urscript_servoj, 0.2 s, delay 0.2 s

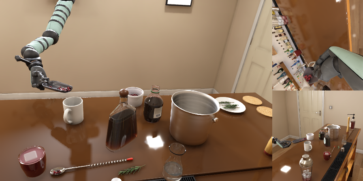R joints 62 48 44 -43 -22 162, 553 -587 129, 96 -12 25, 19 -34 -92, 2, tips 15 36 124, 21 54 125, 5 53 125, -12 43 56, -28 40 51. Torso joints 597. Base. Camera 1355 -1018 537, -49 74 -46, 81 58 6
servoj([1.0747, 0.8295, 0.7719, -0.7484, -0.3862, 2.8286])
rq_move(249)
set_thumb([0.015, 0.036, 0.124])
set_index([0.021, 0.054, 0.125])
set_middle([0.005, 0.053, 0.125])
set_ring([-0.012, 0.043, 0.056])
set_little([-0.028, 0.040, 0.051])
set_torso([0.597])
set_base([0.000, 0.000, 0.0000])

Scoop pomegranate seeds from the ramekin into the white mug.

servoj([1.0758, 0.8355, 0.7571, -0.7460, -0.3769, 2.8224])
rq_move(255)
set_thumb([0.020, 0.057, 0.116])
set_index([0.020, 0.038, 0.118])
set_middle([0.005, 0.050, 0.124])
set_ring([-0.012, 0.043, 0.055])
set_base([0.000, 0.000, -0.0002])
